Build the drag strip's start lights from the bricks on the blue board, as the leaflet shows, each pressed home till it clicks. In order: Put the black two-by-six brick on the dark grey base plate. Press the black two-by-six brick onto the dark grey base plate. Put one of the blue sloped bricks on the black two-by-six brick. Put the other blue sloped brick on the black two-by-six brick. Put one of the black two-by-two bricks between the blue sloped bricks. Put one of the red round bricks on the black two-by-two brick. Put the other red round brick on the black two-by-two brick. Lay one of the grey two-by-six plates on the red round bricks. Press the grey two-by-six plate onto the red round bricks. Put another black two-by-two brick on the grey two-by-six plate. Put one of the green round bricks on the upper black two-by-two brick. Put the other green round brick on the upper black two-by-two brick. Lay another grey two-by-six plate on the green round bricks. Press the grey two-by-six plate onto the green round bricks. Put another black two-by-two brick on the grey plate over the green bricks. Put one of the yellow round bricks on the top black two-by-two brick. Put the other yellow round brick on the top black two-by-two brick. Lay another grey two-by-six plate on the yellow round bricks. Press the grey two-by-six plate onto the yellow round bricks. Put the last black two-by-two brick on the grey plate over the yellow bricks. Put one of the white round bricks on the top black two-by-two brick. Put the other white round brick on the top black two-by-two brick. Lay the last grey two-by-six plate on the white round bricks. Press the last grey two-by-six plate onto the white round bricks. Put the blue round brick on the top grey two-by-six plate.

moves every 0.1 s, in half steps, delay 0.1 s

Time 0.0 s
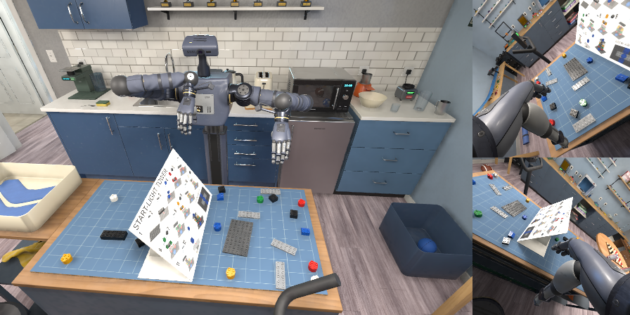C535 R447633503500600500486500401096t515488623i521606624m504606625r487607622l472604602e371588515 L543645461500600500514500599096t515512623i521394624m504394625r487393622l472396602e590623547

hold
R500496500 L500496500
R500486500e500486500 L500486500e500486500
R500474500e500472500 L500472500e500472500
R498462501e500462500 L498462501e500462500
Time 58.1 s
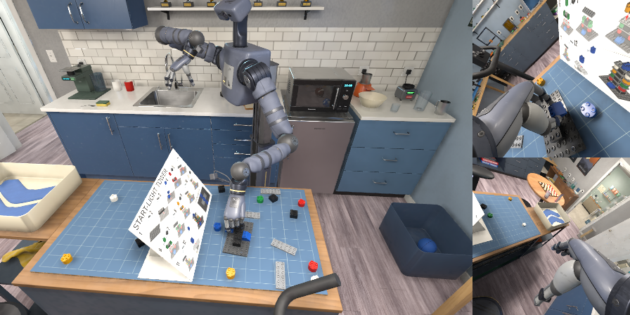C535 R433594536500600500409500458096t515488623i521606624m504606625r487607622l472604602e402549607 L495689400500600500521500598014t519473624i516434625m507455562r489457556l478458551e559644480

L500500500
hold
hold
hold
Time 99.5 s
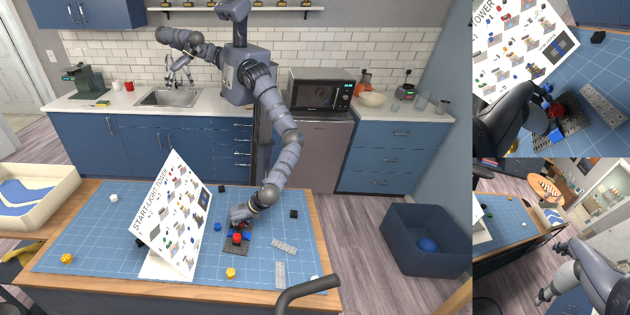C535 R433594536500600500409500458096t515488623i521606624m504606625r487607622l472604602e402549608 L504692405501600500597499478015t517475624i518434625m507455562r490457556l478458551e561631465

Lt499503500i499497500
Lt500504500i500497500
Lt500507500i500493500m500501505r500502504l500501504
Lt499504500i499494500m500502507r500501504l500501503
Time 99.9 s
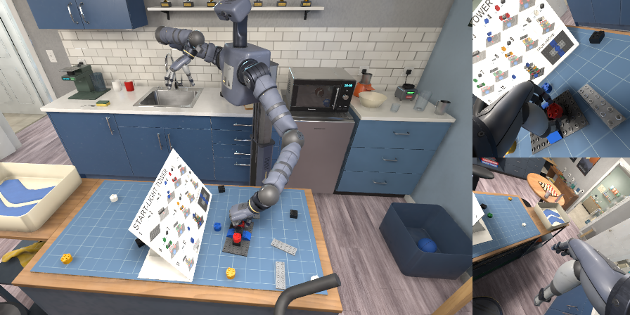C535 R433594536500600500409500458096t515488623i521606624m504606625r487607622l472604602e402549608 L504693406501600500597499477021t516479624i516430625m507455563r490457556l478458551e561631466

Li499497500m500501508r500502507l501502506
Li499499500m500500506r500501504l501501503
Lm500500505r500500504l500500503
Lt500500501r500500502l500500502
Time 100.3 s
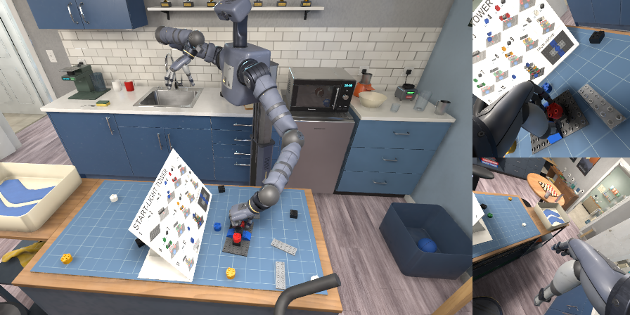C535 R433594536500600500409500458096t515488623i521606624m504606625r487607622l472604602e402549607 L504693406501600500597499477026t515482624i515425625m507456572r490459562l478460556e561631466

Lr500500502
Lr500500502
Lr500500502l501500501
hold
Lt500503500i500496501
Lt500512501i500486501
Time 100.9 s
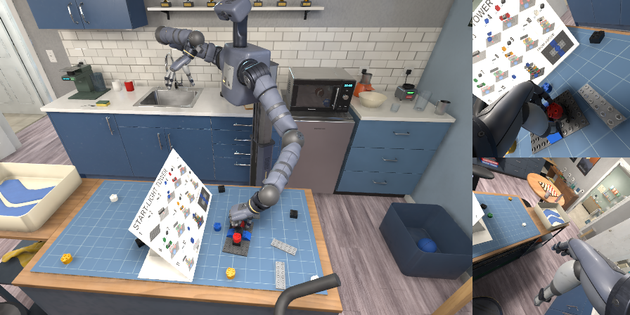C535 R433594536500600500409500458096t515488623i521606624m504606625r487607622l472604602e402549607 L504693406501600500597499477026t515482625i515425625m507457574r490459566l479460559e561631466

Lt500522500i500477500r500501500
Lt500526498i500476498
Lt500519497i500484497
Ll500501501
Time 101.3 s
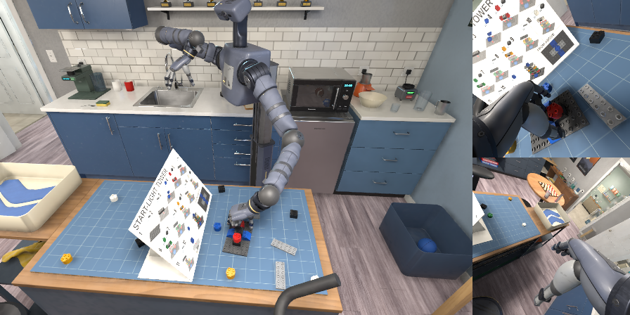C535 R433594536500600500409500458096t515488623i521606624m504606625r487607622l472604602e402549607 L504693406501600500597499477058t515502625i515402626m507457574r490460566l479460559e561631466

hold
hold
hold
Li501499500
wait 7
L500482500t500486502i499508502
